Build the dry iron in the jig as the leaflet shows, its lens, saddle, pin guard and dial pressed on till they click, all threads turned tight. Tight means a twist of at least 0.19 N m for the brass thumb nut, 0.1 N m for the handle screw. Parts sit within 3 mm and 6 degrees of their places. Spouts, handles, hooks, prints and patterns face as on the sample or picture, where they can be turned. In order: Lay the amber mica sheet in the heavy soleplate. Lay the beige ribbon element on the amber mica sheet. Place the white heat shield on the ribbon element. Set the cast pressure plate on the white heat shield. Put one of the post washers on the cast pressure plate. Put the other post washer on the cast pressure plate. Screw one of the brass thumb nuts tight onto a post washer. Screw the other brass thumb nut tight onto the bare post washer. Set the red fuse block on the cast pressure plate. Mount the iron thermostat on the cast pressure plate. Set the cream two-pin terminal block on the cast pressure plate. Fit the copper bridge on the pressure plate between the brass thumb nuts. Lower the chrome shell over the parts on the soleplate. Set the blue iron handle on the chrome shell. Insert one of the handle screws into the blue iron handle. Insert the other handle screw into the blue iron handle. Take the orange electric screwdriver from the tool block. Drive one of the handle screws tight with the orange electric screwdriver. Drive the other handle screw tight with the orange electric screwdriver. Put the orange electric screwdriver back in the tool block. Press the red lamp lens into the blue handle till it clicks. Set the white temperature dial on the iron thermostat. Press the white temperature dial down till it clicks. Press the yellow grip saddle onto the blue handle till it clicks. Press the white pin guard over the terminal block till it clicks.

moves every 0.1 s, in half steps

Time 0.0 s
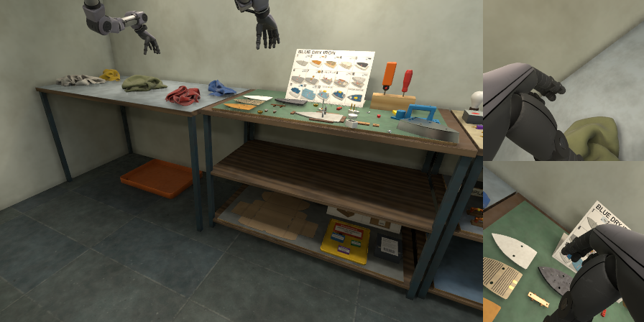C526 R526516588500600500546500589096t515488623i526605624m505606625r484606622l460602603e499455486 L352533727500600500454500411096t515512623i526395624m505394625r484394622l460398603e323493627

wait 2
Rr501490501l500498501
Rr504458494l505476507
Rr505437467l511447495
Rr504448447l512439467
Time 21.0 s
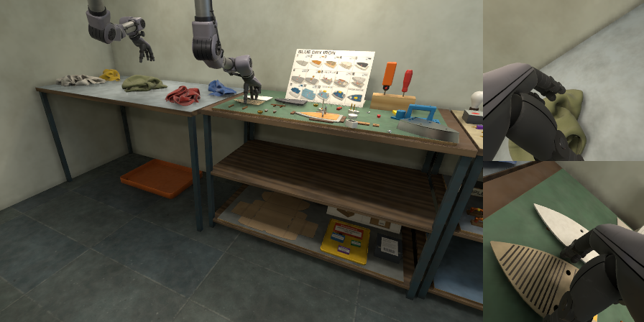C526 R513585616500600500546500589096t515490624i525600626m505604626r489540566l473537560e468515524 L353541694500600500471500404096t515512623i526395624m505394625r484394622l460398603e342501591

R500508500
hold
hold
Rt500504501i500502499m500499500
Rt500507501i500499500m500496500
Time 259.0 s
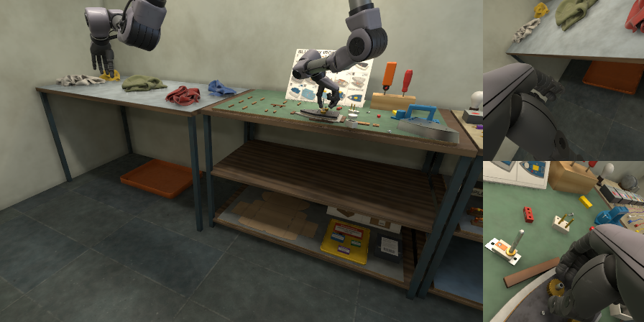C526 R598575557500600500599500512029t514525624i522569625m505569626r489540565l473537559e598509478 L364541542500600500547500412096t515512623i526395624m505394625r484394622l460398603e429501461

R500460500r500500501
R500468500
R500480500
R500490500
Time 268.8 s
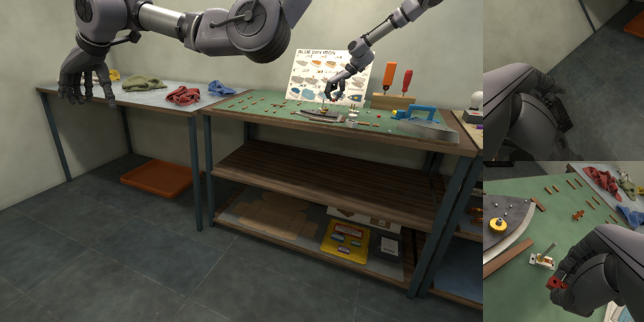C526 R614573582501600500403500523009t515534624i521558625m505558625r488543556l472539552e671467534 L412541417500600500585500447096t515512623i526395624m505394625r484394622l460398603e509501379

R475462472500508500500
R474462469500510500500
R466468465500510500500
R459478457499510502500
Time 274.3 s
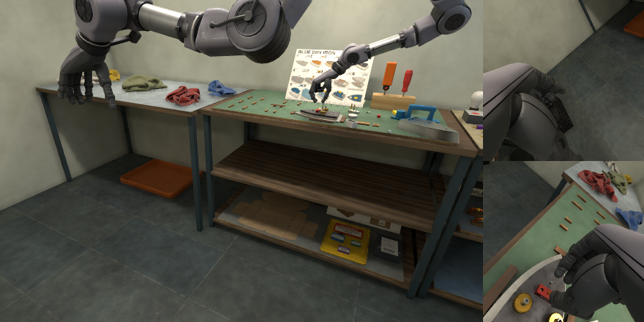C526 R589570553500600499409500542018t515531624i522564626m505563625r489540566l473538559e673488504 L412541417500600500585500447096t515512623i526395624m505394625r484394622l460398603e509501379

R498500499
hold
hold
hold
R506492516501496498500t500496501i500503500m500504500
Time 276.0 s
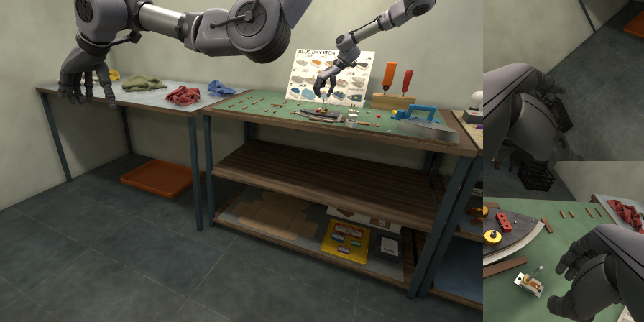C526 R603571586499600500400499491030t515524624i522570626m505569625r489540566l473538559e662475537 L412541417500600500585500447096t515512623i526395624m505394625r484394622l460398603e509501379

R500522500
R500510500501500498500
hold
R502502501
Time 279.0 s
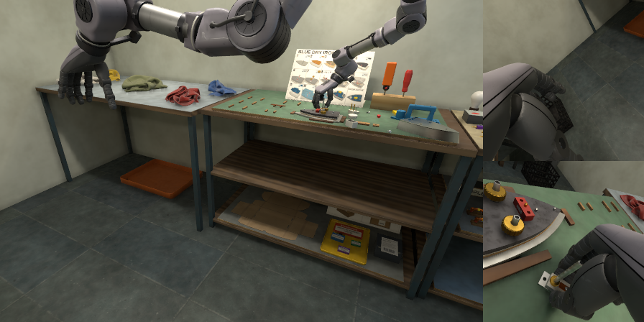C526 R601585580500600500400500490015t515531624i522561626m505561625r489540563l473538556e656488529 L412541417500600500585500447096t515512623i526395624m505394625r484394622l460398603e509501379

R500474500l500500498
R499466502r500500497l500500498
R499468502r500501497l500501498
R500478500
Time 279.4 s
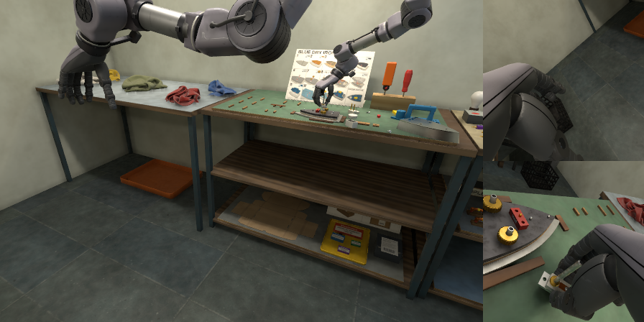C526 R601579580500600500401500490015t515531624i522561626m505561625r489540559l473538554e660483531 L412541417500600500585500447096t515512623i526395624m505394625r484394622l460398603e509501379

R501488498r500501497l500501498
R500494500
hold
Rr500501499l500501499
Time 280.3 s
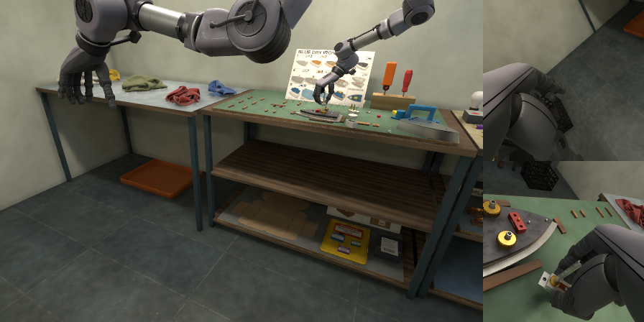C526 R601578580500600500400500490015t515531624i522561626m505561625r488542556l472540551e661481532 L412541417500600500585500447096t515512623i526395624m505394625r484394622l460398603e509501379

R492498491492508491500
R484496485484520483500
R479494479479530473500
R476494476477540466500
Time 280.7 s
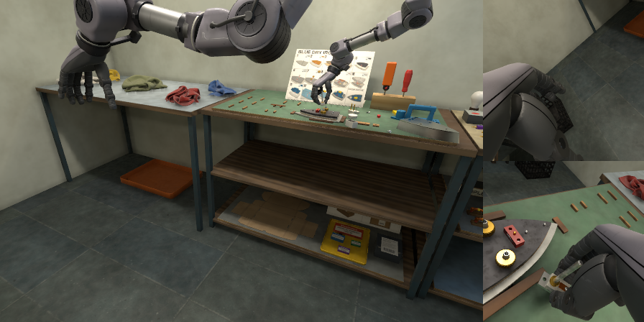C526 R598577576511599489401511502015t515531624i522561626m505561625r488542556l472540551e660484530 L412541417500600500585500447096t515512623i526395624m505394625r484394622l460398603e509501379

R476494476480550463500t500516496r500501500
R478496477484556462500
R480496477492560462500
R481496480499562466500
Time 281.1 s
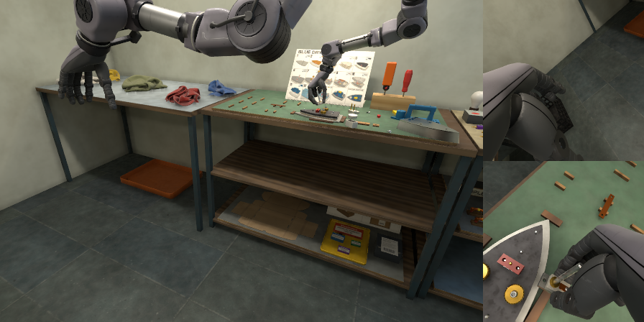C526 R594576570529590468418541540015t514531624i522560625m505561625r488543556l472540551e655492524 L412541417500600500585500447096t515512623i526395624m505394625r484394622l460398603e509501379

R483494478507564471500t503517495
R487494480514566475500
R487496480518566480500
R487496480521566485500
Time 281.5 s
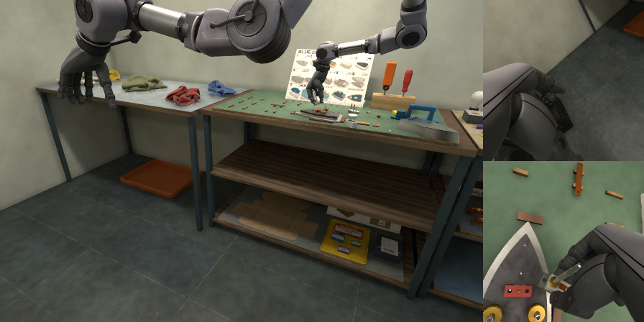C526 R591574566526589463454546576015t514530624i522560625m505561625r488543556l472540551e651500515 L412541417500600500585500447096t515512623i526395624m505394625r484394622l460398603e509501379

R490496478526564489500
R492494479529564494500
R490494476532564499500
R490494476533560501500
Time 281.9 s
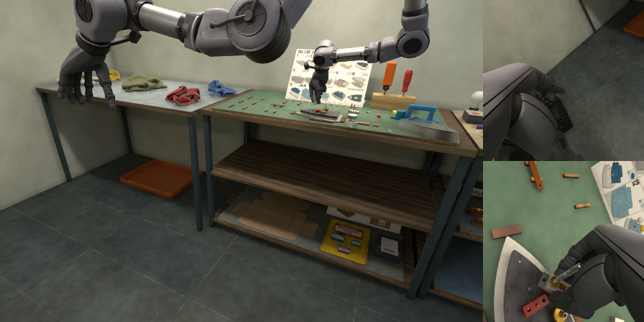C526 R588573562514595473496528596015t514530624i522560625m505561625r488543556l472540551e646507501 L412541417500600500585500447096t515512623i526395624m505394625r484394622l460398603e509501379

R490496476534558504500
R490496476531552507500
R492496479529544508500
R493496481525536507500
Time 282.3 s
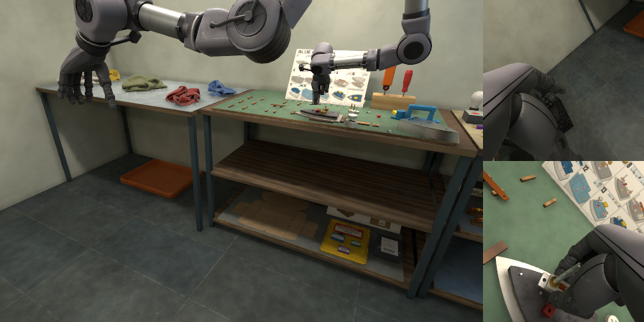C526 R586572558502600491530508595015t514530624i522560625m505561625r488543556l472540551e640512486 L412541417500600500585500447096t515512623i526395624m505394625r484394622l460398603e509501379

R494498486520528504500
R495498488515522505500
R496500493510512503500
R499500496504506501500
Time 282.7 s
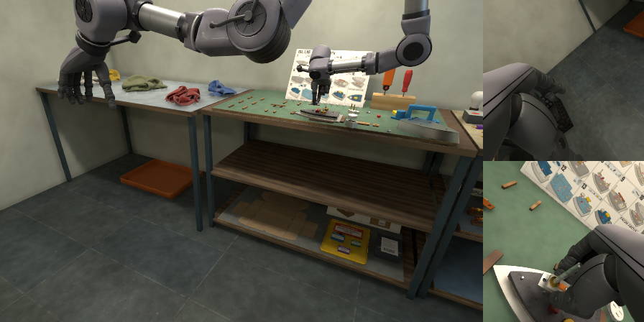C526 R585572556499600501542500591015t514530624i522560625m505561625r488543556l472540551e636513480 L412541417500600500585500447096t515512623i526395624m505394625r484394622l460398603e509501379

R498500499502504501500
hold
R500500500
hold
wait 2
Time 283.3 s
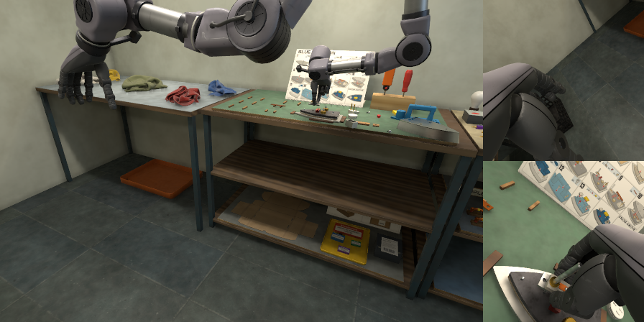C526 R585572556499600501544499590015t514530624i522560625m505561625r488543556l472540551e636513479 L412541417500600500585500447096t515512623i526395624m505394625r484394622l460398603e509501379

R488510505
R476520510502500501500
R473522513503502503500
R478520510
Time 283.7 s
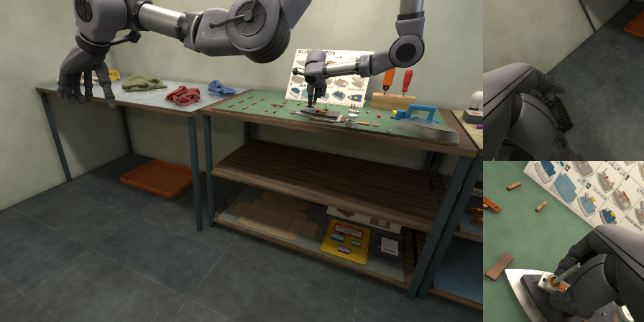C526 R580576558498600503544498590015t514530624i522560625m505561625r488543556l472540551e632514480 L412541417500600500585500447096t515512623i526395624m505394625r484394622l460398603e509501379

R490516505
R496512501
R500510500
R500506500
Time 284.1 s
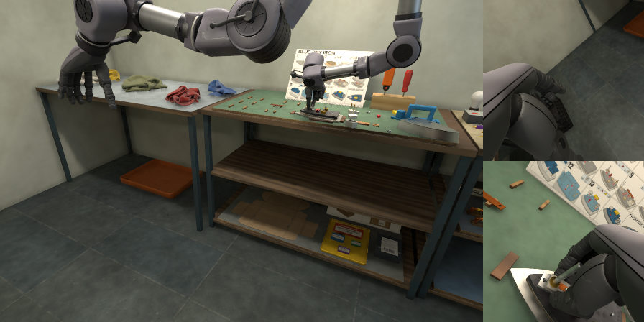C526 R580578558498600503544498590015t514530624i522560625m505561625r488543556l472540551e630514481 L412541417500600500585500447096t515512623i526395624m505394625r484394622l460398603e509501379

R500506500
hold
R500502500
hold
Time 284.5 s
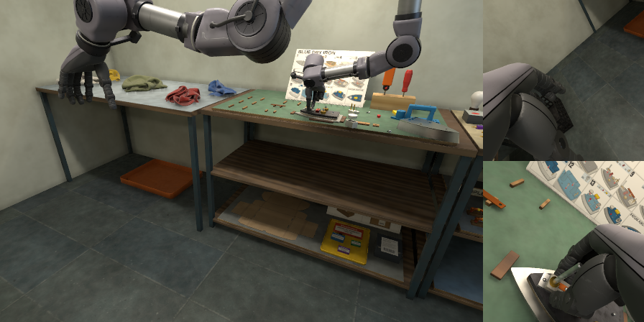C526 R580579558498600503544498590015t514530624i522560625m505561625r488543556l472540551e629514481 L412541417500600500585500447096t515512623i526395624m505394625r484394622l460398603e509501379

hold
R500502500
R500504500t502513496i499493498m500495498
Rt501505499i500498499m500498499
Rt500499500i500501500m500501500
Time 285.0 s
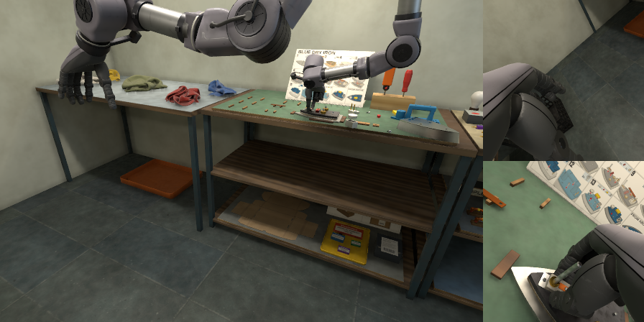C526 R580580558498600503544498590016t515530624i522561626m505561625r488543556l472540551e629514481 L412541417500600500585500447096t515512623i526395624m505394625r484394622l460398603e509501379

hold
Rt500499500m500501500
Rt500499500i500501500m500501500
Rt500498500i500502500m500502500
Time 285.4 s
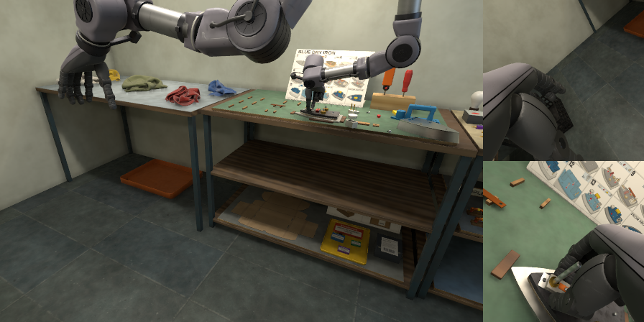C526 R580580558498600503544498590019t515528625i522562626m505563626r488543556l472540551e629514481 L412541417500600500585500447096t515512623i526395624m505394625r484394622l460398603e509501379

hold
R500498500t500499500i500502500r500499502l500499501
R500488500t500501500r500499505l500499504
R500474500t500502500r500499505l501498505
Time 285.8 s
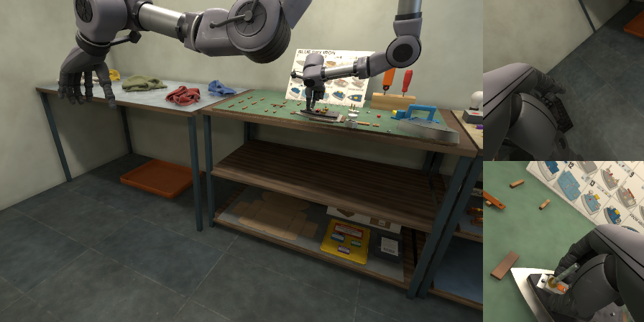C526 R579579558498600503544498590022t514527625i522564626m505564626r488542558l473539553e629514481 L412541417500600500585500447096t515512623i526395624m505394625r484394622l460398603e509501379

R500456500r500499505l500498505
R500438500r500499505l500499504
R500422500r500499504l500500503
R502416501r500499503
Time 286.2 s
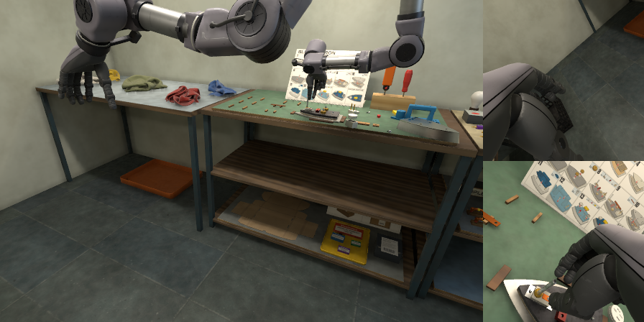C526 R579564558498600503544498590021t515529625i522565626m505564626r489541565l473538559e632514481 L412541417500600500585500447096t515512623i526395624m505394625r484394622l460398603e509501379

R499418502
R499428502
R499442502
R500458500
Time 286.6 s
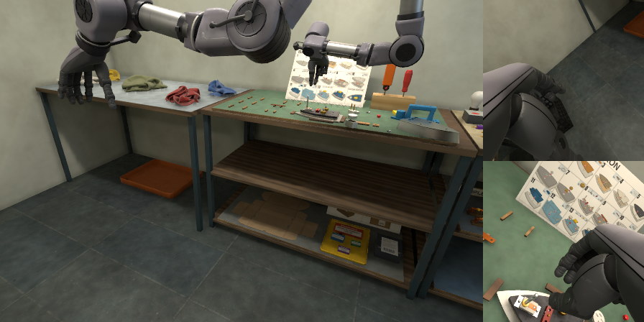C526 R580550558498600503544498590021t515529625i522565626m505564626r489540566l473538559e633514483 L412541417500600500585500447096t515512623i526395624m505394625r484394622l460398603e509501379

R500472500
R500484500
R500492500
hold
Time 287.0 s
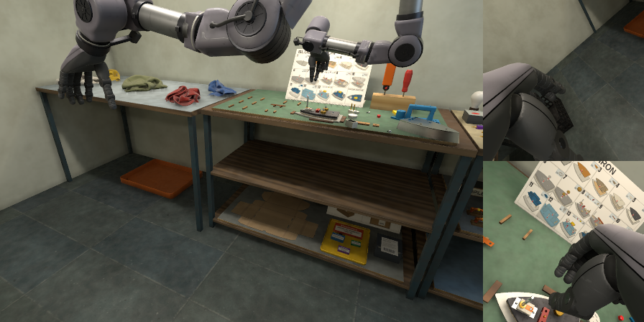C526 R580547558498600503544498590021t515529625i522565626m505564626r489540566l473538559e632514484 L412541417500600500585500447096t515512623i526395624m505394625r484394622l460398603e509501379

R500498500
hold
hold
R500504500 L500504500
R500518500e500518500 L500518500e500518500
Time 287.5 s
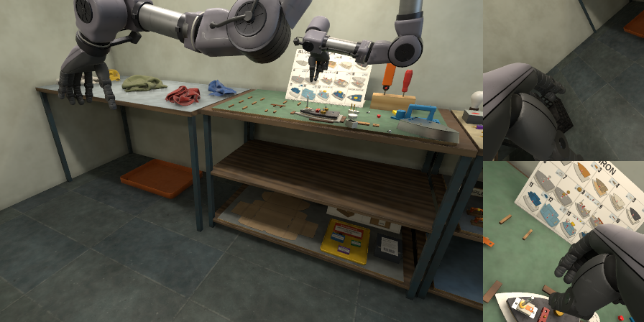C526 R580547558498600503544498590021t515529625i522565626m505564626r489540566l473538559e632514484 L412542417500600500585500447096t515512623i526395624m505394625r484394622l460398603e509501379

R500536500e500536500 L500536500e500536500
R500550500e501546498 L502550501e500548500
R500550500e501544498 L500550500e502544501
R500548500e501542498 L500548500e500542500
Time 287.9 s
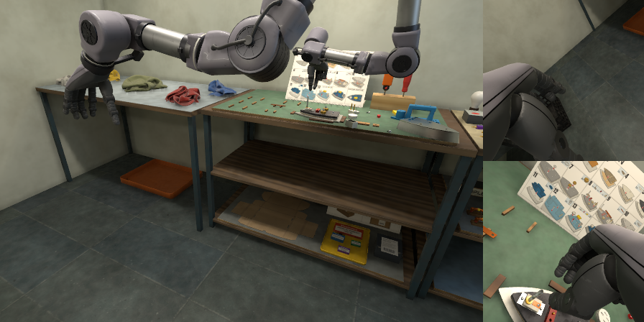C526 R580556558498600503544498590021t515529625i522565626m505564626r489540566l473538559e632522483 L412551417500600500585500447096t515512623i526395624m505394625r484394622l460398603e509510379

R500540500e500542500 L500538500e500540500
R500526500e499538502 L500524500e499536498
hold
hold
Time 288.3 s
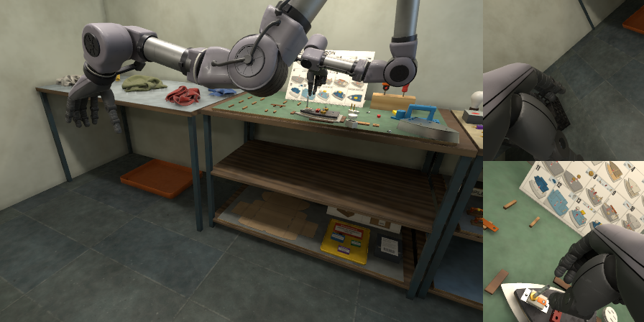C526 R580562558498600503544498590021t515529625i522565626m505564626r489540566l473538559e632529484 L412556417500600500585500447096t515512623i526395624m505394625r484394622l460398603e509517379

hold
hold
hold
R506500502495490494500t500498500i500503500m500503500
R513500506489480488500t500494500i501506500m500506500
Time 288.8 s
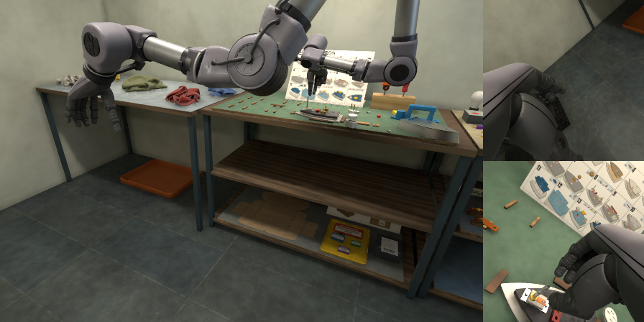C526 R580562558498600502544499590021t515529625i522565626m505564626r489540566l473538559e633529484 L412556417500600500585500447096t515512623i526395624m505394625r484394622l460398603e509516379

R522500511480466482500t500491500i501509500m500509500
R528500512472454473500t501489500i501510500m500511500
R530500513467446470500t500491500i501509500m500509500
R528500512465442469500t500494500
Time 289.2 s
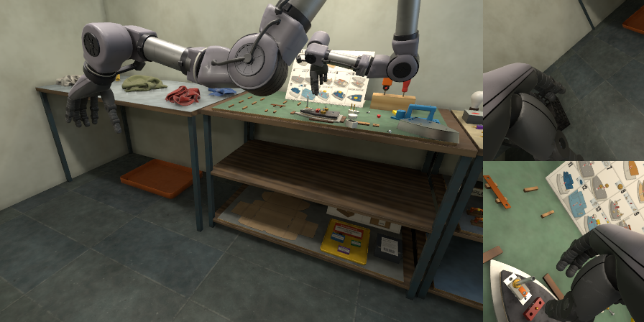C526 R586562560519597486514512598044t515517625i523577626m505577626r489540566l473538559e640526495 L412556417500600500585500447096t515512623i526395624m505394625r484394622l460398603e509516379

R526502512465440471500
R524502509465438471500
R522502509466440473500
R523502507464438475500
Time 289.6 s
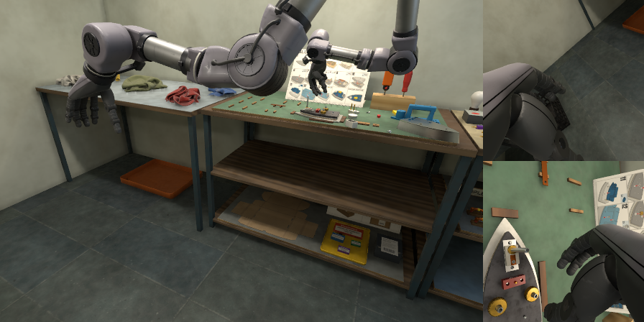C526 R592562561543587477480534592049t515515625i523579626m505579626r489540566l473538559e644521507 L412556417500600500585500447096t515512623i526395624m505394625r484394622l460398603e509516379

R523504507463438479500
R523504507464438481500
R524502505464436481500
R524502505463436483500
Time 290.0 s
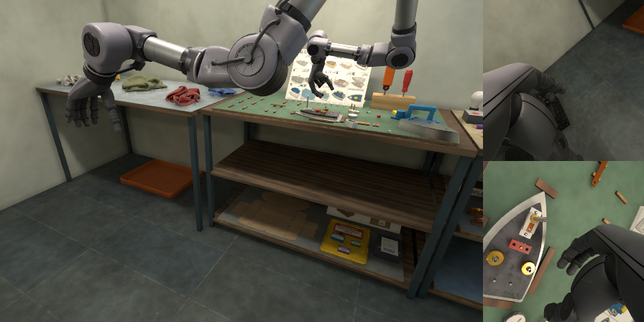C526 R598562563568571483449563558049t515515625i523579626m505579626r489540566l473538559e646517515 L412556417500600500585500447096t515512623i526395624m505394625r484394622l460398603e509516379

R526502503462436487500
R526502503459436490500
R526502503461436491500
R526502503460436493500
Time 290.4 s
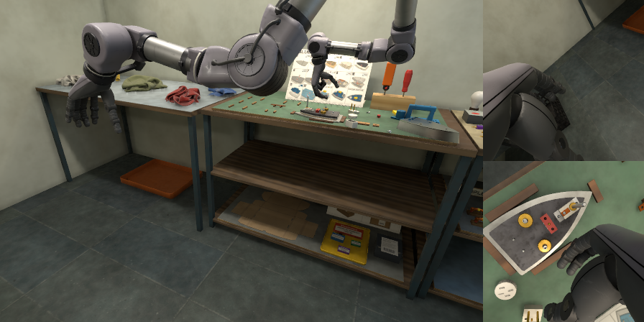C526 R604562564579562499439578511049t515515625i523579626m505579626r489540566l473538559e648513520 L412556417500600500585500447096t515512623i526395624m505394625r484394622l460398603e509516379

R527500502459436496500
R530500505458436500500
R532500505457438504500
R532502505458440507500
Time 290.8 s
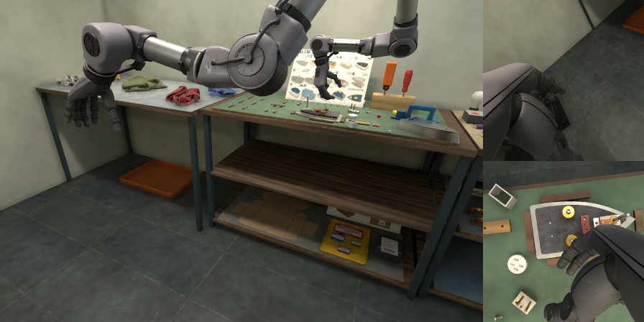C526 R610562566575564516446574460049t515515625i523579626m505579626r489540566l473538559e652507526 L412556417500600500585500447096t515512623i526395624m505394625r484394622l460398603e509516379

R532500505459438511500
R534502506459440513500
R535504508458442517500
R535506508457440519500
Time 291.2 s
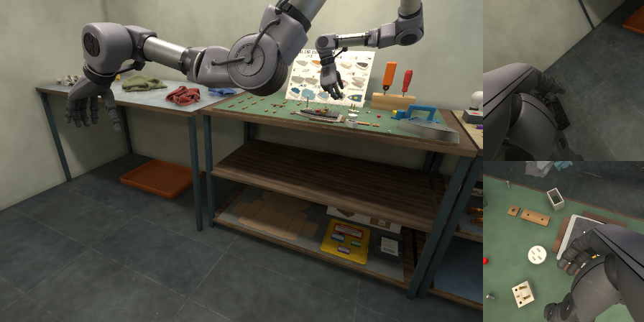C526 R616563567559577525467551420049t515515625i523579626m505579626r489540566l473538559e659497533 L412556417500600500585500447096t515512623i526395624m505394625r484394622l460398603e509516379

R537506509460442524500
R537510509459444527500
R540514512459444532500
R536518513463448533500
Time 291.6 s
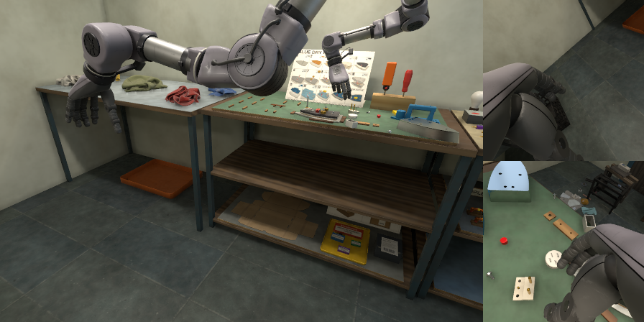C526 R623566569532593520498521402049t515515625i523579626m505579626r489540566l473538559e663485540 L412556417500600500585500447096t515512623i526395624m505394625r484394622l460398603e509516379

R536520511468454532500
R533520510473460529500
R528518510478468525500
R521514508484476520500
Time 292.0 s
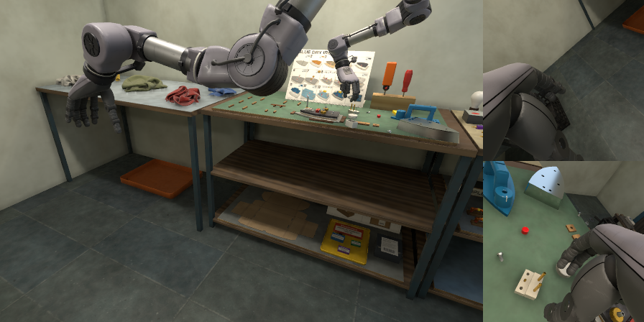C526 R629570570507600506525504403049t515515625i523579626m505579626r489540566l473538559e664481541 L412556417500600500585500447096t515512623i526395624m505394625r484394622l460398603e509516379

R513510504488484513500
R510506503494490507500
R504504501497496503500
R502502501
